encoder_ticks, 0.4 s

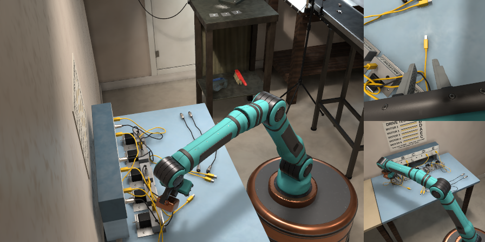R joints -26 26 66 -14 112 -20, 772 291 122, -28 -38 -88, -70 70 -8, 32. Base. Camera 1071 1379 1283, -22 -77 -59, -95 31 -4
1752,2349,2798,1890,3323,1818,32,0,0,2048

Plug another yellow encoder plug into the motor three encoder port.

1760,2361,2814,1905,3356,1787,32,0,0,2048
